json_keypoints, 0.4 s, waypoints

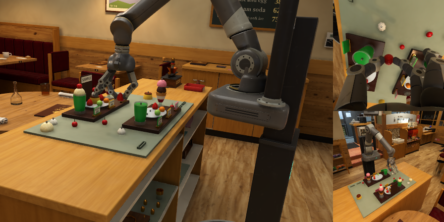R 541 169 154, 2 0 -100, 93 37 1, 19, tips 0 -22 175, 30 98 175, 0 20 177, -30 103 174. Base. Camera -162 1117 444, 43 -86 -29, -88 -47 7
{"arm": {"points": [538.5, 169.4, 274.3, 522.6, 161.7, 154.0, 558.5, 176.0, 154.6], "thumb": [0.0, -21.6, 174.8], "index": [30.3, 98.4, 174.8], "middle": [0.0, 20.4, 176.9], "ring": [-30.3, 102.5, 173.7]}, "base": [0.0, 0.0, 0.000]}

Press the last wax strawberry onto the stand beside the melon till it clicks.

{"arm": {"points": [497.9, 78.6, 275.4, 486.5, 77.8, 155.4, 510.2, 75.6, 155.5], "thumb": [0.0, -1.0, 165.6], "index": [30.3, 94.4, 175.8], "middle": [0.0, -11.8, 161.4], "ring": [-30.3, 107.5, 170.3]}}
